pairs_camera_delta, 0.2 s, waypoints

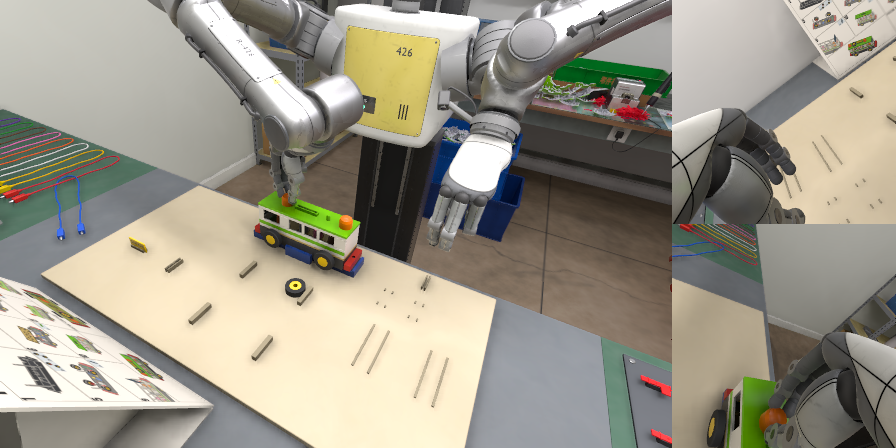R -95 -62 697, -8 79 60, -54 -54 64, 14, tips 16 33 134, 25 62 135, 7 63 135, -12 47 60. L 168 11 544, -7 80 60, 47 -50 73, 33, tips 14 -26 134, 26 -75 135, 7 -75 135, -11 -44 71. Base. Camera 505, 6 -80 -59

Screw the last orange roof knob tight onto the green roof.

R: position x=+1 y=+1 z=+2 rotation rx=-1.6 ry=+22.2 rz=+15.7 grip=-14 thumb thumb_x=+3 thumb_y=+20 thumb_z=-6 index index_x=-3 index_y=-13 index_z=-5 middle middle_x=-1 middle_y=-8 middle_z=-4 ring ring_x=+0 ring_y=-1 ring_z=+0 | L: position x=+0 y=+0 z=+0 grip=-1 thumb thumb_x=+0 thumb_y=+0 thumb_z=+0 middle middle_x=+0 middle_y=-1 middle_z=+0 ring ring_x=-1 ring_y=+0 ring_z=+0 | base forward=+0 left=+0 turn_left=+0.0
